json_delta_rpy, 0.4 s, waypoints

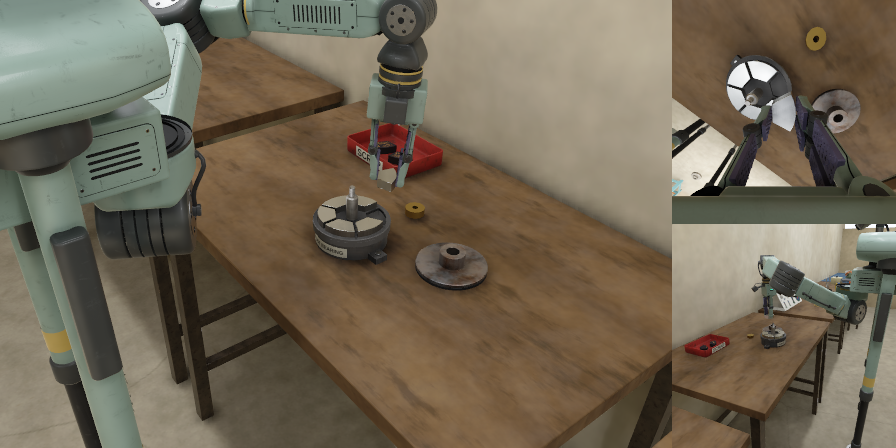R 617 -6 904, -5 4 -100, 72 -69 -7, 29. Base. Camera 6 -694 1404, 50 67 -55, 81 -59 0

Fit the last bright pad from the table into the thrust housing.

{"arm": {"position": {"x": -0.4, "y": 18.6, "z": -34.1}, "rotation": {"roll": 0.0, "pitch": 0.0, "yaw": 13.4}, "grip": 0.00}, "base": {"forward": -0.1, "left": -0.1, "turn_left": 0.0}}
